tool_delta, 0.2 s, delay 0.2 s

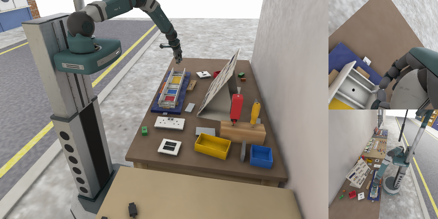R 90 583 1500, 13 96 -24, 37 18 91, 0, tips 18 35 106, 19 54 108, 6 44 66. Base. Camera 688, -2 54 84, 100 3 0

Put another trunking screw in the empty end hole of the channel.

R513509538500500499501t500503498i500497498m500500500 B500500500
